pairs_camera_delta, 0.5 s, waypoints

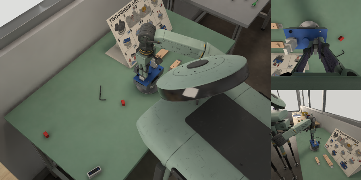R 47 -91 1350, 0 58 82, -62 64 -45, 13. Base. Camera 1173, 0 -60 -80

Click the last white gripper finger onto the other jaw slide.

position x=+0 y=+4 z=+5 rotation rx=+0.0 ry=+0.1 rz=-0.1 grip=-13 | base forward=+0 left=+0 turn_left=+0.0
